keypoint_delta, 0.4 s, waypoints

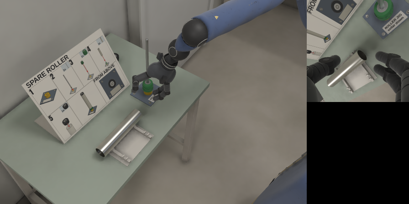R -31 1011 878, -46 89 3, 89 45 10, 71, tips 0 -48 176, 15 46 177, -15 46 178. Base. Camera 1170, 0 77 63, 100 0 0

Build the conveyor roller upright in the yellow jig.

R475498491500502483509499432t500500500i500500500m500500500 B500500500
